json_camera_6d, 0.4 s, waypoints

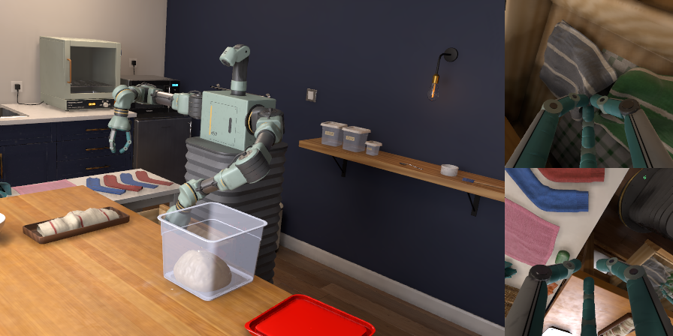R -598 -82 2250, -17 97 15, 71 22 -67, 27, tips 0 -22 147, 19 11 146, -18 10 146. L -320 257 1951, -44 72 54, 89 25 39, 4, tips 0 11 145, 8 -3 145, -8 -6 145. Base. Camera 1579, 9 -96 -25
{"right": {"position": [-0.598, -0.082, 2.250], "rotation": [0.685, 0.008, 0.729, 0.709, 0.224, -0.669], "gripper": 0.027, "thumb": [0.000, -0.022, 0.147], "index": [0.019, 0.011, 0.146], "middle": [-0.018, 0.010, 0.146]}, "left": {"position": [-0.320, 0.257, 1.951], "rotation": [-0.146, -0.646, 0.750, 0.886, 0.251, 0.389], "gripper": 0.004, "thumb": [0.000, 0.011, 0.145], "index": [0.008, -0.003, 0.145], "middle": [-0.008, -0.006, 0.145]}, "base": [0.000, 0.000, 0.000]}

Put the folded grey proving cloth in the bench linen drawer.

{"right": {"position": [-0.598, -0.082, 2.250], "rotation": [0.685, 0.008, 0.729, 0.709, 0.223, -0.669], "gripper": 0.026, "thumb": [0.000, -0.021, 0.147], "index": [0.019, 0.011, 0.146], "middle": [-0.018, 0.010, 0.146]}, "left": {"position": [-0.319, 0.256, 1.951], "rotation": [-0.146, -0.646, 0.749, 0.886, 0.251, 0.389], "gripper": 0.017, "thumb": [0.000, 0.016, 0.147], "index": [0.014, -0.008, 0.147], "middle": [-0.014, -0.008, 0.147]}, "base": [0.000, 0.000, 0.000]}
